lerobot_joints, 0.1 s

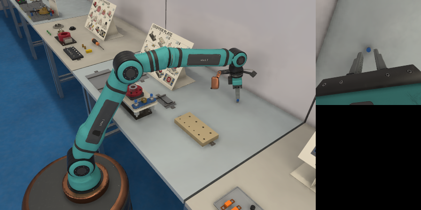R joints 4 25 73 -6 71 -150, 943 -91 900, 17 -11 -98, -55 -84 0, 31. Base. Camera 110 -1021 1700, 29 75 -59, 93 -37 -1
{"j1.pos": 4.4, "j2.pos": 25.1, "j3.pos": 73.3, "j4.pos": -6.1, "j5.pos": 70.9, "j6.pos": -149.9, "grip.pos": 28, "forward.pos": 0.0, "left.pos": 0.0, "turn_left.pos": 0.0}

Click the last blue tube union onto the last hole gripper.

{"j1.pos": 4.5, "j2.pos": 25.1, "j3.pos": 73.6, "j4.pos": -6.1, "j5.pos": 70.4, "j6.pos": -149.8, "grip.pos": 28, "forward.pos": 0.0, "left.pos": 0.1, "turn_left.pos": 0.0}
